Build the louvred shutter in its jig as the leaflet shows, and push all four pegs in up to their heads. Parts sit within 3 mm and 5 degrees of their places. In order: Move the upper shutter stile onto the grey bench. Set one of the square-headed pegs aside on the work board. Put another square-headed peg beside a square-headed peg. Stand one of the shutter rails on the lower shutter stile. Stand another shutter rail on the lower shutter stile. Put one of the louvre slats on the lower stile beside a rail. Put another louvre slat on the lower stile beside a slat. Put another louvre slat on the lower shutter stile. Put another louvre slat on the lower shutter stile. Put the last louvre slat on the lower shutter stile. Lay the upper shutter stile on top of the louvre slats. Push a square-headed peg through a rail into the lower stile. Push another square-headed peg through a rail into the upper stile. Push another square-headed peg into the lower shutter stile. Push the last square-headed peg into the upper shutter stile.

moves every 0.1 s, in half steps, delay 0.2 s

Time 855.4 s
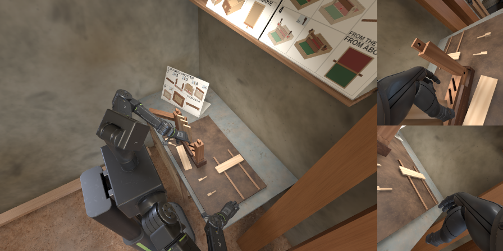C551 R547785329531594514559469575062t512502604i518576606m503576605r489577602l477575592e520711241 L484774429503599515400503504042t513498604i512423605m505464562r492466555l482467550e400699460

L516590428486462499500e559606470
L521588432487464501500
L522584439487468501500
L518576452491476501500
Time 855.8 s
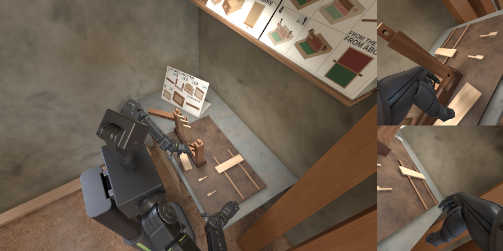C551 R547785329531594514559469575062t512502604i518576606m503576605r489577602l477575592e520711241 L486791416501600506402502480042t513498604i512423605m505464562r492466555l482467550e409717458

L510568469495486499500
L503550485497492499500
L500528496
hold
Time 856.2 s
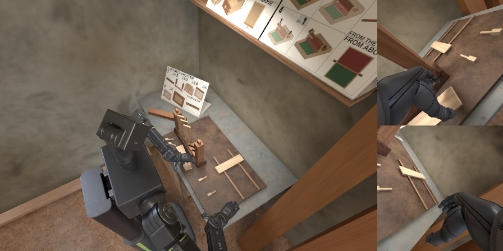C551 R547785329531594514559469575062t512502604i518576606m503576605r489577602l477575592e520711241 L489805408500600500406500467042t513498604i512423605m505464562r492466555l482467550e416731450

hold
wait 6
L499512503
L499526503
L499532503
